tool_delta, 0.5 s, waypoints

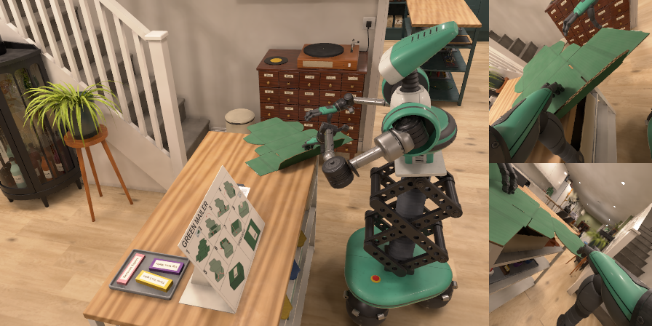R 347 1114 2045, -44 89 -8, -88 -45 -17, 96, tips 15 -36 106, 21 129 107, 4 130 109, -12 131 104, -30 124 84. L 292 1079 1667, 2 100 -6, 37 -6 -93, 96, tips 15 35 107, 21 -129 108, 4 -130 109, -13 -130 105, -30 -124 85. Base. Camera 1884, -4 55 84, 100 6 0

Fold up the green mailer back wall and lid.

R525458532482503497500t500500501i500500501m500499500r500500500l500501499 L500501510493501500500t500500500i500500500m501503503r500500500l500499499 B500500500
